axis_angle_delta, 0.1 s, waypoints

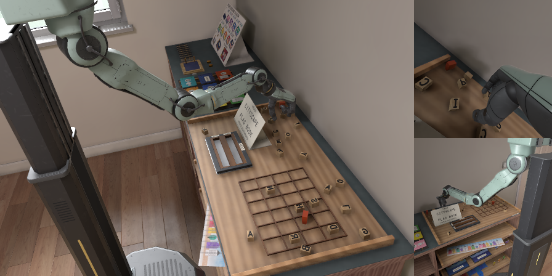R 762 257 912, 0 0 -100, 100 8 0, 31, tips 19 22 149, 20 90 150, 8 53 89, -13 48 80. Base. Camera 280 -1024 1802, 9 81 -58, 98 -19 -12

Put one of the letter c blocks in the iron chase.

position: -0.6 -0.6 0.7; rotation: 0.86 0.37 -0.34 0.3; thumb: 0.0 0.0 0.0; index: 0.0 0.0 0.0; middle: 0.0 0.0 0.0; ring: 0.0 0.0 0.0
base: 0.0 0.0 0.0
